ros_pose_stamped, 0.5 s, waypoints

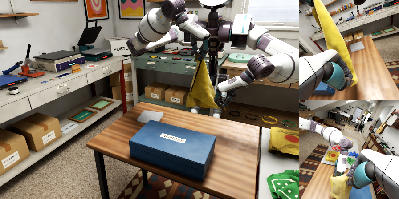R 685 63 1237, -17 6 -98, 27 96 1, 0, tips 16 50 154, 26 63 155, 6 65 155. L 651 200 992, -18 -5 -98, -33 94 1, 0, tips 20 -51 153, 28 -68 155, 6 -66 153. Base. Camera 1655 294 1456, -80 -42 -42, -45 89 -2
right_pose: {position: {x: 0.6854, y: 0.0626, z: 1.2370}, orientation: {x: -0.136, y: -0.986, z: -0.017, w: 0.089}}
right_gripper: {position: 0.0000}
right_thumb: {thumb_x: 0.0156, thumb_y: 0.0501, thumb_z: 0.1536}
right_index: {index_x: 0.0259, index_y: 0.0630, index_z: 0.1547}
right_middle: {middle_x: 0.0061, middle_y: 0.0653, middle_z: 0.1553}
left_pose: {position: {x: 0.6508, y: 0.2003, z: 0.9924}, orientation: {x: 0.167, y: -0.982, z: 0.011, w: 0.091}}
left_gripper: {position: 0.0000}
left_thumb: {thumb_x: 0.0196, thumb_y: -0.0511, thumb_z: 0.1526}
left_index: {index_x: 0.0277, index_y: -0.0675, index_z: 0.1553}
left_middle: {middle_x: 0.0064, middle_y: -0.0660, middle_z: 0.1526}
base: {forward: 0.0000, left: 0.0000, turn_left: 0.000}

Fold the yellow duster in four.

right_pose: {position: {x: 0.6854, y: 0.0624, z: 1.2374}, orientation: {x: -0.136, y: -0.987, z: -0.017, w: 0.088}}
right_thumb: {thumb_x: 0.0242, thumb_y: 0.0771, thumb_z: 0.1435}
right_index: {index_x: 0.0290, index_y: 0.0460, index_z: 0.1486}
right_middle: {middle_x: 0.0065, middle_y: 0.0552, middle_z: 0.1504}
left_pose: {position: {x: 0.6509, y: 0.2003, z: 0.9926}, orientation: {x: 0.167, y: -0.982, z: 0.012, w: 0.088}}
left_thumb: {thumb_x: 0.0240, thumb_y: -0.0758, thumb_z: 0.1419}
left_index: {index_x: 0.0286, index_y: -0.0470, index_z: 0.1465}
left_middle: {middle_x: 0.0066, middle_y: -0.0613, middle_z: 0.1504}
base: {forward: -0.0001, left: 0.0002, turn_left: 0.000}
